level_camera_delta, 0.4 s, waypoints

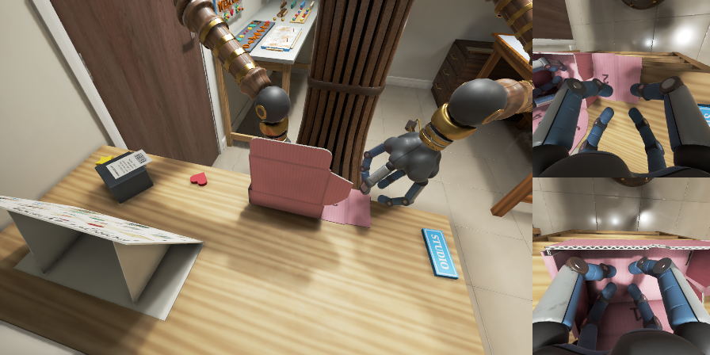R 46 577 505, 11 99 -2, 52 -7 -85, 37, tips 0 -26 174, 31 0 178, 0 31 178, -25 -1 175. L 293 496 433, -33 94 9, 83 24 50, 50, tips 0 36 176, 34 0 175, 0 -34 175, -34 0 175. Base. Camera 1396, 0 73 69, 100 0 0

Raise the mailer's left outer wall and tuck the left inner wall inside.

R501509501499500498507t500494504i500500500m500500500r493500504 L507506519501494505513t500506503i509500504m500492504r493500504 B500500500
